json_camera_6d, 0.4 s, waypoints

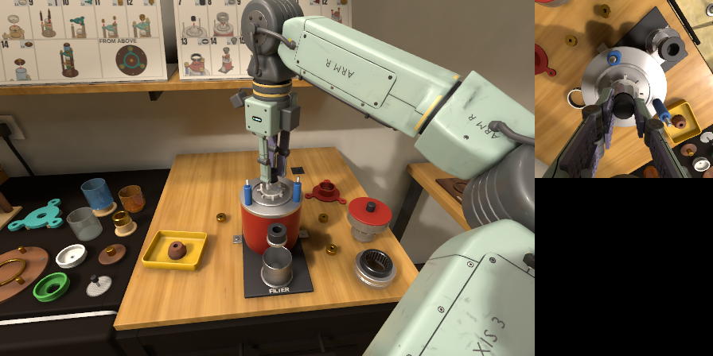R 7 -16 512, 0 81 58, -58 47 -66, 23. Base. Head -1 35. Camera 475, 0 -82 -57
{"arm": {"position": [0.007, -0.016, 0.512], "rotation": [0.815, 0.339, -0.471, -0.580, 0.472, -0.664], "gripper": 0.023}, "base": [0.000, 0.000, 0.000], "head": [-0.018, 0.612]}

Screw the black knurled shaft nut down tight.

{"arm": {"position": [0.009, -0.016, 0.511], "rotation": [0.001, 0.572, -0.820, -1.000, -0.001, -0.002], "gripper": 0.014}, "base": [0.000, 0.000, 0.000], "head": [-0.020, 0.611]}
